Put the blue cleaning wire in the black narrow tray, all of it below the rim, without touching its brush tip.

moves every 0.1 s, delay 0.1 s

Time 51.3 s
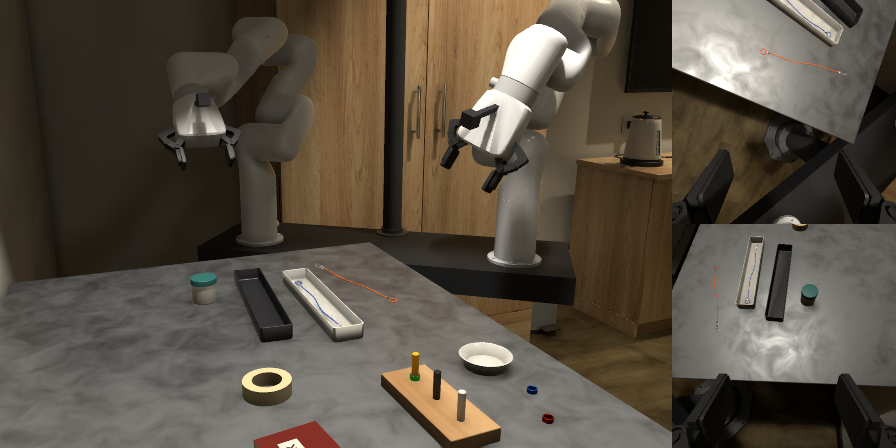C515 R433550563529571436408501460089e468491692 L558552528452588497434466567089e633483624

hold
R503501497
R507502492501500500500
R515503483502500501500
R523504474503501502500
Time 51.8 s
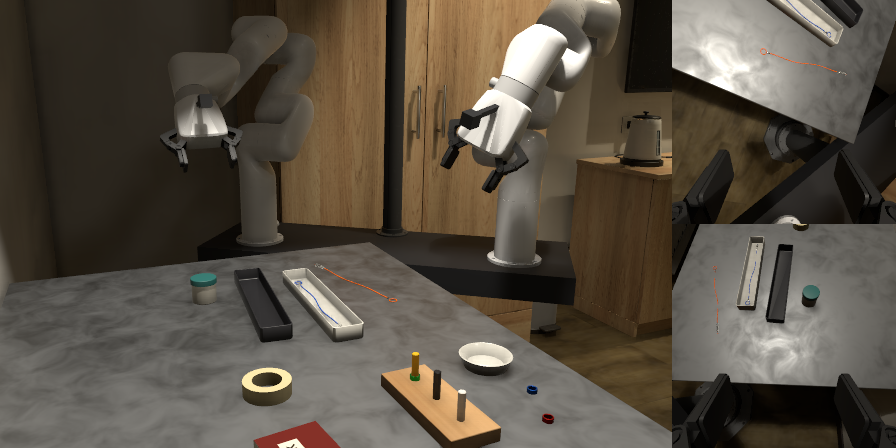C515 R435551561529571436408502460089e467490691 L558552528452588497434466567089e633483624

R531507466504501503500
R535509461504501503492
R536510460504501502500
R537511460504501502480
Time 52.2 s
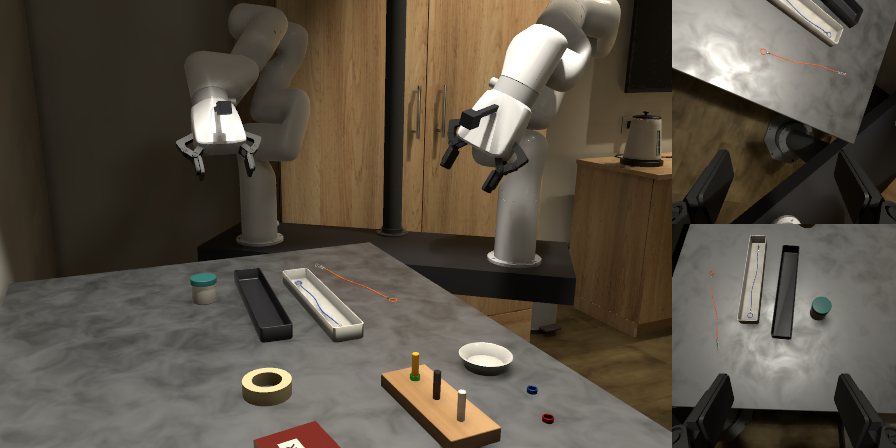C515 R447554547526576440408501461089e462483681 L557552528452588497434466567089e633483624

R537512459504501503500
R537512459504501503468
R536513460504501503500
R536514460505501503460
